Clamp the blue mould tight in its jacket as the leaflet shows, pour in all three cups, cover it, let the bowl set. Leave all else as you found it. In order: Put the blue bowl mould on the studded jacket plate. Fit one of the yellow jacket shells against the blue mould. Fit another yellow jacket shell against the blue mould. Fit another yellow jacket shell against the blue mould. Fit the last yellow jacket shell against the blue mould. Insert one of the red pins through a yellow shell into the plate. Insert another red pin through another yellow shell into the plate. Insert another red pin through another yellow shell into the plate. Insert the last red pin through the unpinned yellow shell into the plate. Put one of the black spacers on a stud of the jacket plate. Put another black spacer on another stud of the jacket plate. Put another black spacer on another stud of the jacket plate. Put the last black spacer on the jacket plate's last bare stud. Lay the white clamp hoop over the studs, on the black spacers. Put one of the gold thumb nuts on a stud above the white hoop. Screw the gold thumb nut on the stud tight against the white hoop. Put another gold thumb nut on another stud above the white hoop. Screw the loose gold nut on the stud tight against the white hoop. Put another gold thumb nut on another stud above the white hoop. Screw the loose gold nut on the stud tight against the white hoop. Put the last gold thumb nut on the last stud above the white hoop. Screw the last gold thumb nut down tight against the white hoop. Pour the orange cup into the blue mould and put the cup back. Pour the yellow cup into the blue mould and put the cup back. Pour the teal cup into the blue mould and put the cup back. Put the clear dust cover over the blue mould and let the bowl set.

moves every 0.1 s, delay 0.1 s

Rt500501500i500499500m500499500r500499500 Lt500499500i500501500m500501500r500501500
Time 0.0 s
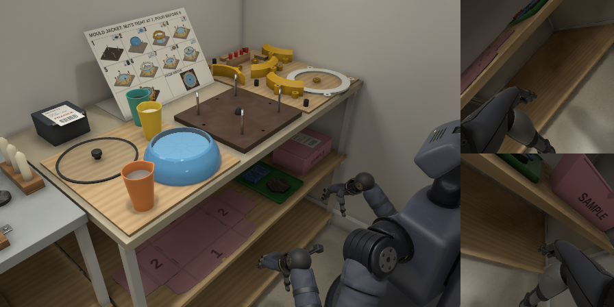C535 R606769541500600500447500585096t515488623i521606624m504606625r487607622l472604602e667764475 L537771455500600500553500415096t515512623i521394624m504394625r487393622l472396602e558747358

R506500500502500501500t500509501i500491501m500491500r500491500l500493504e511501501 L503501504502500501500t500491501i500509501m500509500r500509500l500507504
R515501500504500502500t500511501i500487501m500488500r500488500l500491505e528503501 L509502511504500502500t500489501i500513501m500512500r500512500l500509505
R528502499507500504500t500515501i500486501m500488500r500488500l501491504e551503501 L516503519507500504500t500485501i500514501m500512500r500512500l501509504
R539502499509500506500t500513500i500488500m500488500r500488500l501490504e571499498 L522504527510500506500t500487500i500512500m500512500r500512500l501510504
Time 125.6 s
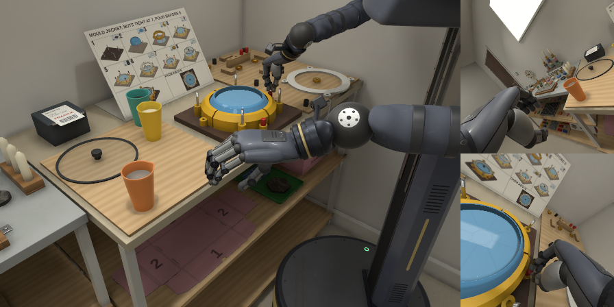C535 R532630537500600499445501584008t514534625i525555626m507559625r490541563l479540557e613569561 L497603379450587501587550498044t515482624i521424625m504423625r488423621l473422609e616560349

R501482500i499509500r500500502l500500502
R500490500i499504500r500500501
Rr500499501
Rr500499501l501499501
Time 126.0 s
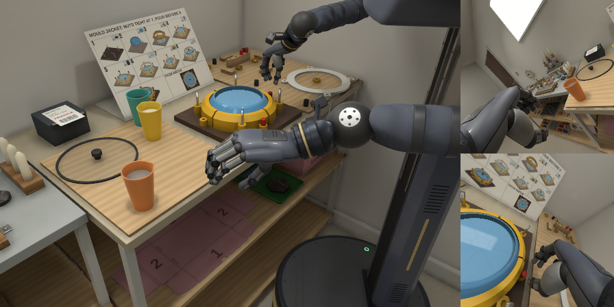C535 R532623537500600500445500584026t515527625i524567626m506568626r490541565l478540559e612568563 L497603379450586501586550498044t515482624i521424625m504423625r488423621l473422609e616560349

R500501500
hold
hold
hold
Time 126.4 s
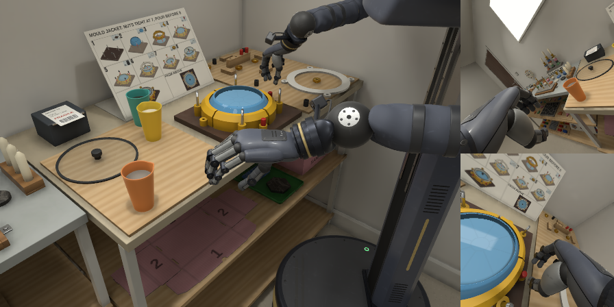C535 R532623538500600500445500584026t515527625i524567626m506568626r490540566l479539560e612568563 L497603379450587501586550498044t515482624i521424625m504423625r488423621l473422609e616560349

hold
R500502500t500505500i500494500m500495500
R500503500t500506500m500494500
R499506499t500506500i500493500m500494500
R499508499t500506500i500493500m500494500
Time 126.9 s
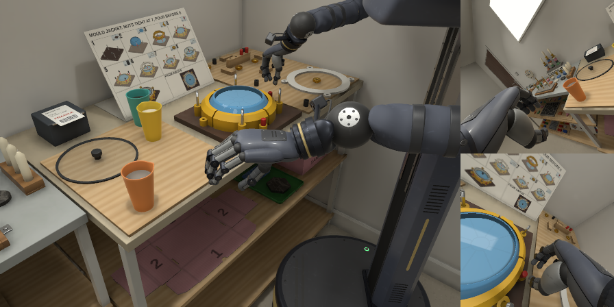C535 R532624537500600500445500584019t515530625i524563626m506564626r490540566l479539560e612568563 L497603379450587501586550498044t515482624i521424625m504423625r488423621l473422609e616560349

R499508499t500505500i500493500m500494500
R499509499t500505500i500493500m500494500
R499509499t500506499i500493499m500494499
R499507500t500506499m500494499
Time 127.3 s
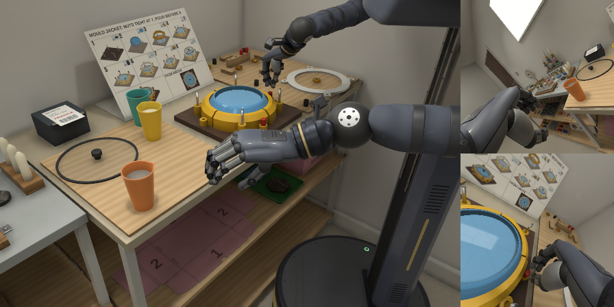C535 R531628537500600500445500584005t515536625i524555626m506557626r490540566l479539560e612569561 L497603379450587501586550498044t515482624i521424625m504423625r488423621l473422609e616560349

R499506500t500505500
R500506500t500503499i499498499m500499499l500500499
R500505500t501508497i498495498m500497498r500500497l500500498
R500505500t501512495i498493498m500495497l501500497
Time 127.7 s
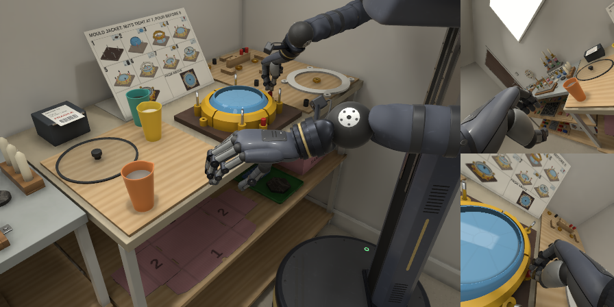C535 R531630537500600500445500584000t515541625i524551625m506552625r490540566l479539560e612570560 L497603379450587501586550498044t515482624i521424625m504423625r488423621l473422609e616560349

R501505500t500504499i499497500m500498500r500500497
R501505500t500502499i499498499m500499500r500500497l501500497
R502506501t501504499i499497499m500499500
R504507502t501506498i499496498m500499500r500501498l500501498
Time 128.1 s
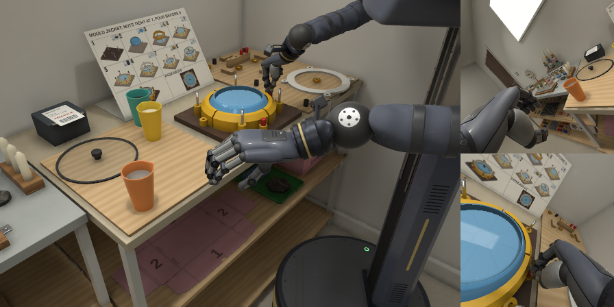C535 R531632537500600500445500584000t515542624i524550626m506550624r490540562l479539557e612570560 L497603379450586501586550498044t515482624i521424625m504423625r488423621l473422609e616560349

R504508502
R504509502
R503510502i499496499
R503510502
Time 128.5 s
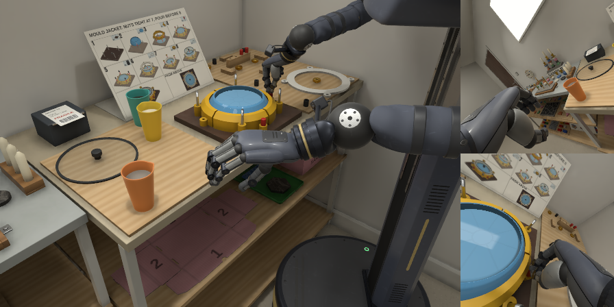C535 R531632537499600500445500584000t515542624i524550625m506549623r490541560l479540555e613570560 L497603378450586501586550498044t515482624i521424625m504423625r488423621l473422609e616560349

hold
hold
hold
R502498502e499497504
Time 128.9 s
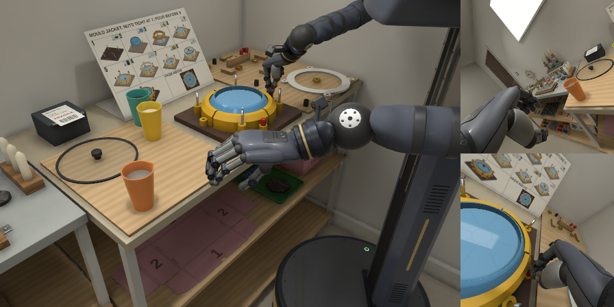C535 R532632537499600500445500584000t515542624i524549625m506549623r490541560l479540555e613570560 L497603378450586501586550498044t515482624i521424625m504423625r488423621l473422609e616560349

R502485502
R499469502i499497498
R499461503t501506498r500501499
R496470517t500501499i500502500m500503500r500500501l500500501
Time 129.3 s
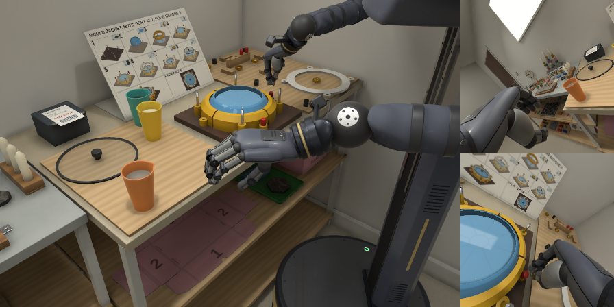C535 R532623538500600499445500584000t515542624i524549625m506550624r490541560l479540555e613568563 L497603379450587501587550498044t515482624i521424625m504423625r488423621l473422609e616560349

R493484534500499500500t500492500i500510501m500511501r500500502l500500503e499475525
R490495546500498500500t500485501i500518501m500516501e500469528
R488501552t500485501i500515500r500500502l500500503e500469525
R488503553500499500500r500500502
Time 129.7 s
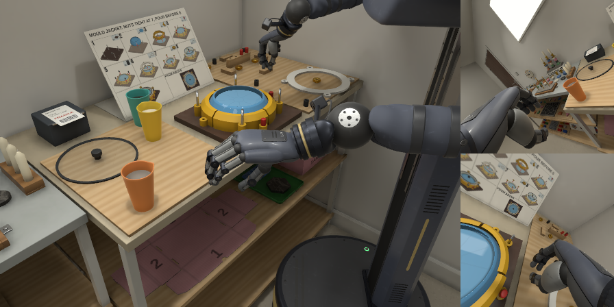C535 R529617554500600500444500583015t515533624i524562626m506563625r490541562l479540557e613558572 L497603379450587501586550498044t515482624i521424625m504423625r488423621l473422609e616560349

R489502551500499500500r500500502
R489502551500499500500r500500502
R489502551l500499501
R489503552500499501500r500499501e494481512
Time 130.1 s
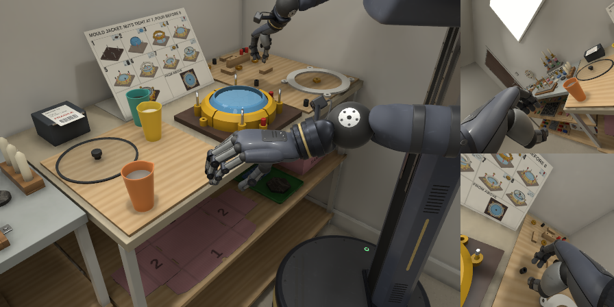C535 R524618576501600499443501582026t515526624i524567625m506567625r490541565l478540559e612547580 L497603379450586501586550498044t515482624i521424625m504423625r488423621l473422609e616560349

R488503552501498501500r500499501
R489502552l501500500
R489502551500499500500
R489502551500499500500
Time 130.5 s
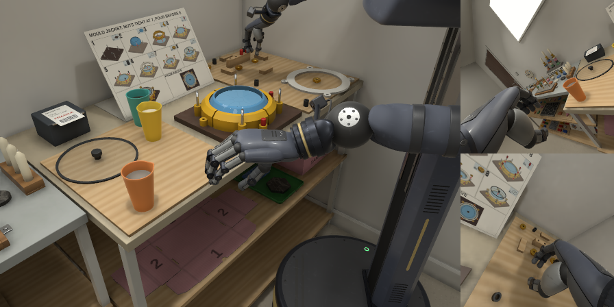C535 R519620599500600500441500581026t515526624i524567625m506567625r490540566l479539559e609541584 L497603379450587501586550498044t515482624i521424625m504423625r488423621l473422609e616560349

R489502552
R489503552501499500500
R488503551500498500500
R489503550
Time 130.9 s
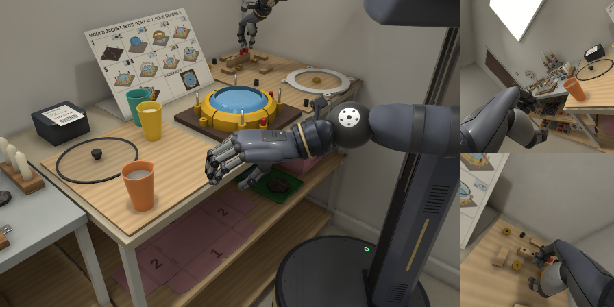C535 R514621622501600499439501580026t515526624i524567625m506567625r490540566l479539559e603541585 L497603379450587501586550498044t515482624i521424625m504423625r488423621l473422609e616560349

R489502548501499501500
R491502539
R494502528501499500500
R498502514
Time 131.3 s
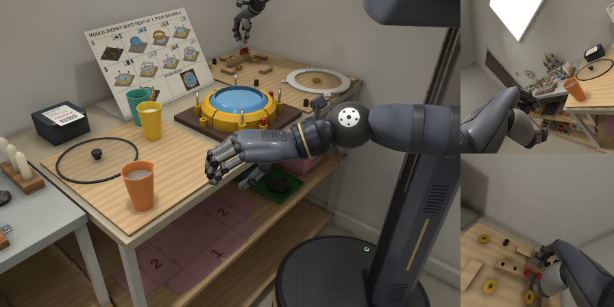C535 R510621640500600499438500579026t515526624i524567625m506567625r490540566l479539559e591545583 L497603379450587501586550498044t515482624i521424625m504423625r488423621l473422609e616560349

hold
hold
hold
hold
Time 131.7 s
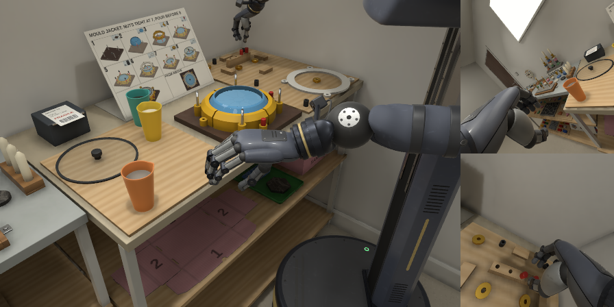C535 R510622643500600500438500578026t515526624i524567625m506567625r490540566l479539559e588546582 L497603379450587501586550498044t515482624i521424625m504423625r488423621l473422609e616560349

R499500500
hold
hold
hold
R500508500
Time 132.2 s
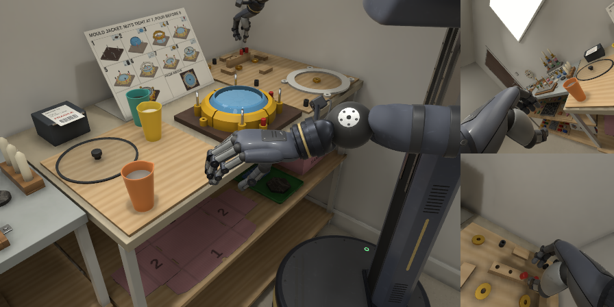C535 R509622643500600500438500578026t515526624i524567625m506567625r490540566l479539559e588546582 L497603379450587501586550498044t515482624i521424625m504423625r488423621l473422609e616560349

R500516500
R500522500
R500523501t500504500i500495500m500496500
R500520500t500505500m500495500
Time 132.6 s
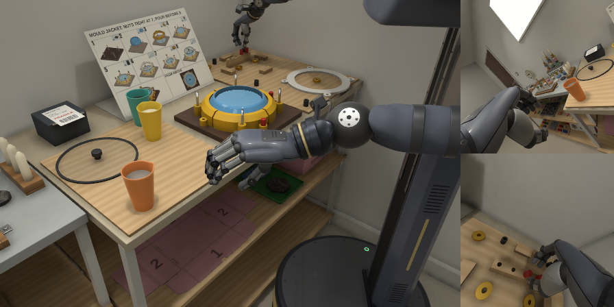C535 R510629643500600500438500578026t515526624i524567625m506567625r490540566l479539559e584549580 L497603379450587501586550498044t515482624i521424625m504423625r488423621l473422609e616560349

R500514500t500505500i500494500m500495500
R500507500t500504500i499494500m500495500
Rt500504500i500494500m500495500
R500500500t500504500i500494500m500495500
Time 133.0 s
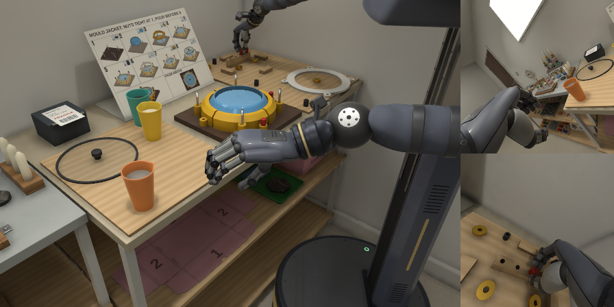C535 R509634644500600500438500578013t515532624i524560626m506560626r490540566l479539559e580553577 L497603379450587501586550498044t515482624i521424625m504423625r488423621l473422609e616560349

Rt499500500i500494500m500495500
Rt500501500i499498500m500499500
Rt501507498i499497498m500498498
Rt502514496i499496498m500496498r500500497l500500498
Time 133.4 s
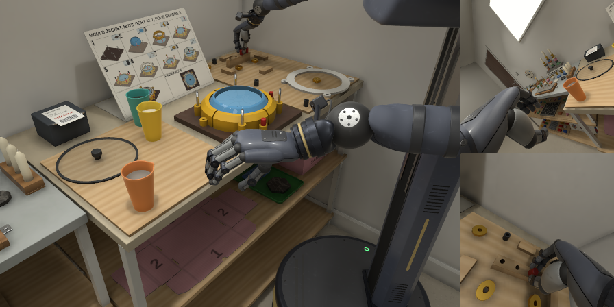C535 R509634643500600500438500578010t515531625i524556626m506557626r490540566l479539559e580553577 L497603379450587501586550498044t515482624i521424625m504423625r488423621l473422609e616560349

Rt502517495i499493497m500494497
Rr500500497l501500497
Ri498491497m499493497r500500497
Rr500500497l501501498
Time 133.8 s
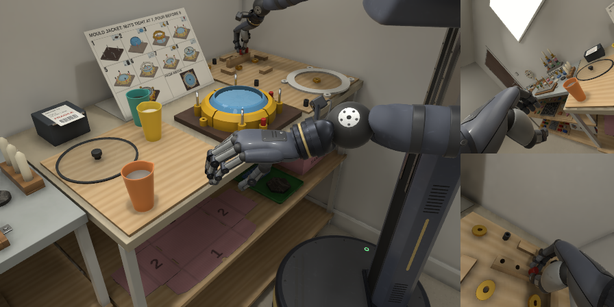C535 R510634643500600500438500578007t515535624i525557626m507557625r490540563l479539557e580553577 L497603379450587501586550498044t515482624i521424625m504423625r488423621l473422609e616560349

Rr500500497l500500498
R500498500
R500488500r500500497l500500498
R500476499
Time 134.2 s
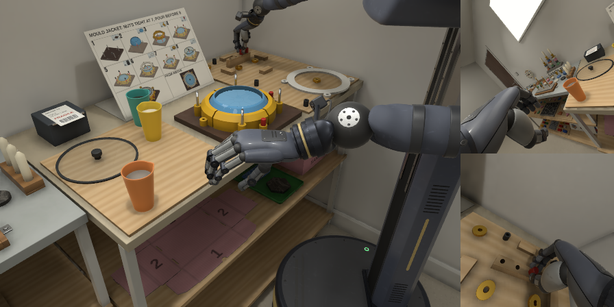C535 R509634643500600500438500578007t515535624i525556626m506556625r491540560l479539555e580553577 L497603379450587501586550498044t515482624i521424625m504423625r488423621l473422609e616560349

R499468493
R497467484r499501499l500501498e523480514
R493477468500499500500
R490490453499498500500
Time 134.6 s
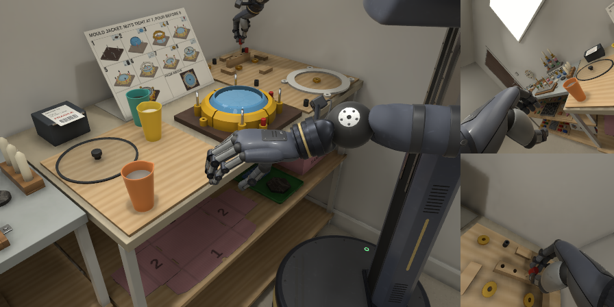C535 R508620639500600501438500578007t515535624i525556626m505556625r490540558l479540552e589546583 L497603379450586501586550498044t515482624i521424625m504423625r488423621l473422609e616560349

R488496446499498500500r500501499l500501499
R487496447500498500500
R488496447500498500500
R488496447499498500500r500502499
